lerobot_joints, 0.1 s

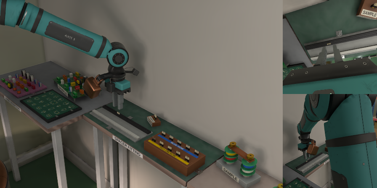R joints -18 18 100 0 62 150, 762 225 59, 0 0 -100, 75 -67 0, 22. Base. Camera 960 -1019 764, -7 88 -46, 100 8 1
{"j1.pos": -17.9, "j2.pos": 18.2, "j3.pos": 99.8, "j4.pos": -0.2, "j5.pos": 62.0, "j6.pos": 149.7, "grip.pos": 20, "forward.pos": 0.0, "left.pos": 0.0, "turn_left.pos": 0.0}

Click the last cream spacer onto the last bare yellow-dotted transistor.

{"j1.pos": -18.1, "j2.pos": 18.0, "j3.pos": 100.6, "j4.pos": 0.0, "j5.pos": 61.0, "j6.pos": 149.8, "grip.pos": 20, "forward.pos": 0.0, "left.pos": 0.0, "turn_left.pos": 0.0}
